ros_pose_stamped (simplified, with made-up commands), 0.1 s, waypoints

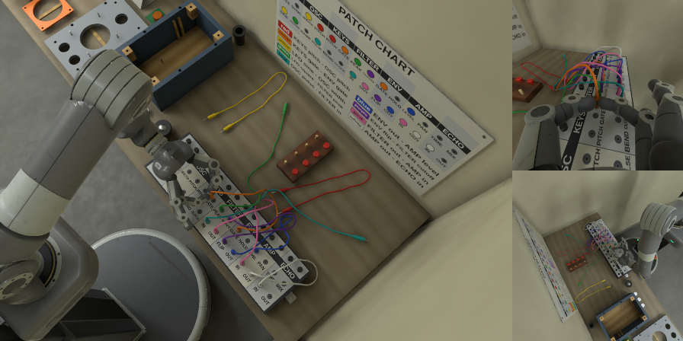R 441 -128 105, 2 -93 -36, -100 -2 -1, 3, tips 0 -15 158, 30 95 176, 0 11 161, -30 95 176. Base. Camera 311 -425 1184, 23 22 -95, 66 -75 -2
pose: {position: {x: 0.4406, y: -0.1279, z: 0.1048}, orientation: {x: 0.587, y: -0.581, z: 0.404, w: 0.394}}
gripper: {position: 0.0028}
thumb: {thumb_x: 0.0000, thumb_y: -0.0152, thumb_z: 0.1584}
index: {index_x: 0.0303, index_y: 0.0950, index_z: 0.1756}
middle: {middle_x: 0.0000, middle_y: 0.0108, middle_z: 0.1613}
ring: {ring_x: -0.0303, ring_y: 0.0950, ring_z: 0.1758}
base: {forward: 0.0000, left: 0.0000, turn_left: 0.000}

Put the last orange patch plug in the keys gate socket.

pose: {position: {x: 0.4403, y: -0.1254, z: 0.0924}, orientation: {x: 0.590, y: -0.583, z: 0.398, w: 0.392}}
gripper: {position: 0.0006}
thumb: {thumb_x: 0.0000, thumb_y: -0.0063, thumb_z: 0.1524}
index: {index_x: 0.0303, index_y: 0.0921, index_z: 0.1768}
middle: {middle_x: 0.0000, middle_y: -0.0042, middle_z: 0.1523}
ring: {ring_x: -0.0303, ring_y: 0.0927, ring_z: 0.1771}
